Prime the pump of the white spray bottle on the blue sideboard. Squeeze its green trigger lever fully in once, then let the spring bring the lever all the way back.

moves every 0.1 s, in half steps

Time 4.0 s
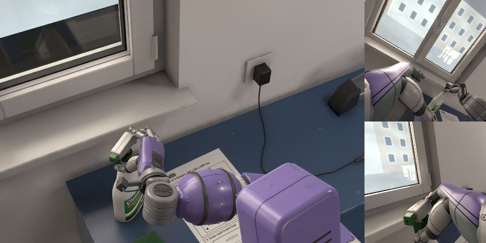C549 R468777470441560553537462585074t513504625i522597627m504589625r488593622e558777440 L446762382557535574576512436096t515512623i521394624m504394625r487393622e453819308

Rt506535496i498483502m500493499
Rt501512500i500495501m500498500
Rt499500500i501501500m500501500r500501500
Rt499499500i500502500m500502500r500502500
Rt498502501m500502500r500503500
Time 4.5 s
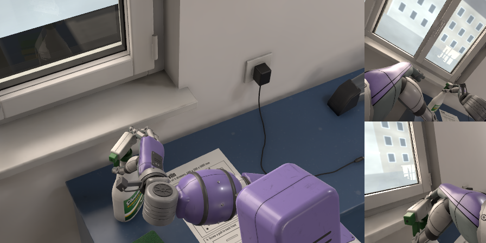C549 R468777470440560553537463585085t515495624i523600626m504592625r488594622e558777440 L446762382557535574576512436096t515512623i521394624m504394625r487393622e453819308

Rt497504501m500502500r500503500
Rt497501501i500501500m500505500r500506500
Rt498500501i499503499m500511500r500506500
Rt499500500i499505498m500508499
Ri498505498
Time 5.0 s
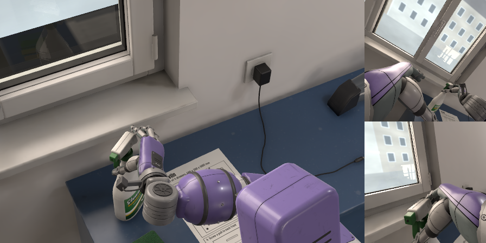C549 R468778470440561553537463585096t514492624i522604625m504602625r487602622e558777440 L446762382557535574576512436096t515512623i521394624m504394625r487393622e453819308

Rt500498499m500503500r500503500
R502498500t501495499i500501500m500505501r500505500
R504496496m500504500
R509488491
R517482485
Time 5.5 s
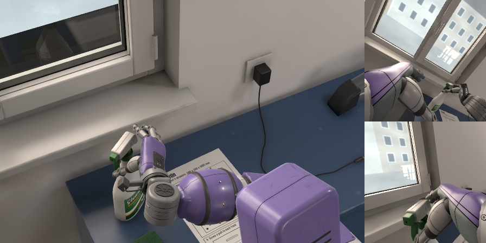C549 R469776469441561553537463585096t515487623i521606624m504606625r487607622e558776440 L446762382557535574576512436096t515512623i521394624m504394625r487393622e453819308

R528468474
R541458463t500501500
R559446458e529474516
R571444459e535470518
R576444462e543454519
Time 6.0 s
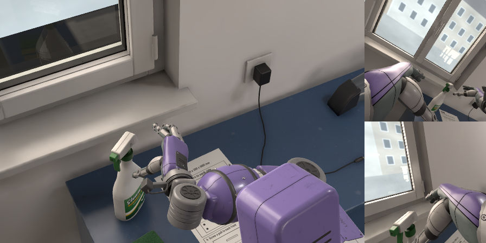C549 R483764459440560553537463585096t515488623i521606624m504606625r487607622e564772443 L446762382557535574576512436096t515512623i521394624m504394625r487393622e453819308

R576448468e559410518
R565458477e563398514
R551468484e550416502
R527484492e528458500
R510494497e508482497
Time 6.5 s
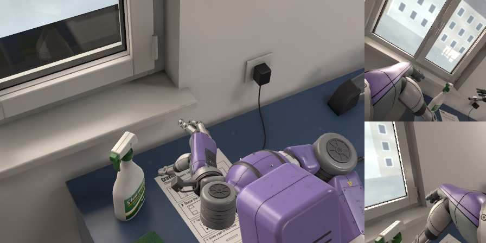C549 R496756455440560553538462585096t515488623i521606624m504606625r487607622e577753446 L446762382557535574576512436096t515512623i521394624m504394625r487393622e453819308

hold
hold
hold
hold
hold
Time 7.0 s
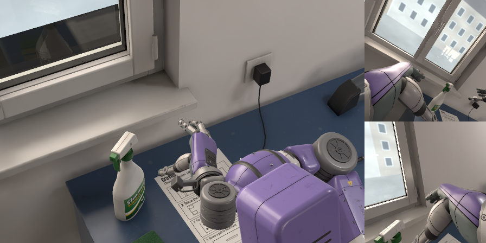C549 R496756455441561553538463585096t515488623i521606624m504606625r487607622e577753446 L446762382557535574576512436096t515512623i521394624m504394625r487393622e453819308

hold
hold
hold
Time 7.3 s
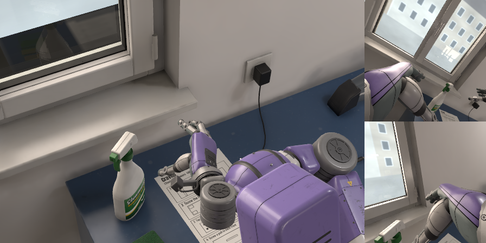C549 R496756455441561553538463585096t515488623i521606624m504606625r487607622e577753446 L446762382557535574576512436096t515512623i521394624m504394625r487393622e453819308

hold
hold
hold
hold
hold
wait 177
done
